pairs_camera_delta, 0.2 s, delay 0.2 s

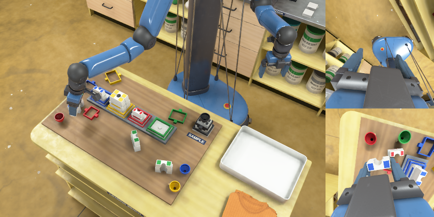R -371 -9 1360, -26 55 80, 15 -79 59, 60. L 502 -160 1472, 1 60 80, -100 7 -4, 94. Base. Camera 1188, 0 -60 -80

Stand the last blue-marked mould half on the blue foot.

R: position x=+63 y=-76 z=+14 rotation rx=+0.9 ry=-11.1 rz=-22.8 grip=-6 | L: position x=+0 y=+0 z=+0 | base forward=+0 left=+0 turn_left=+0.0
